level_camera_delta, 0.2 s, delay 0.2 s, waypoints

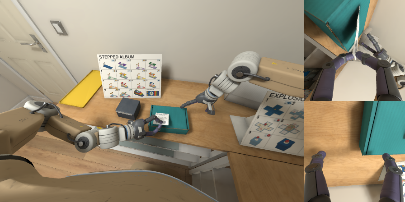R 243 470 334, -11 98 19, -99 -13 8, 126, tips 0 -74 146, 0 74 147. L 41 456 230, 84 37 40, 7 -81 59, 0, tips 0 11 143, 0 -6 143. Base. Head 12 50. Camera 574, 0 77 64, 100 0 0

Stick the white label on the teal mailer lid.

R499500500500500500500t500499500i500500500 L508480518494500504500t500500500i500500501 B500500500
